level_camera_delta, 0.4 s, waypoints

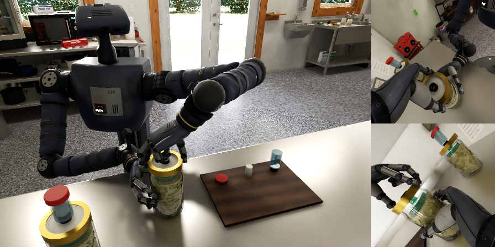R -73 479 522, 93 0 -38, -38 0 -93, 96, tips 15 -12 123, 21 106 124, 4 106 125, -12 107 122, -28 103 103. L -63 393 519, -3 100 9, 99 2 12, 89, tips 15 6 124, 23 -99 126, 6 -97 125, -10 -43 56, -22 -42 51. Camera 568, -1 48 88, 100 2 0

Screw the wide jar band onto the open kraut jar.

R500501499500500500500t500500501i500499500m500500500r500500500l500501499 L501504499500587500485t500468501i499512502m500515500r500501500l501501501
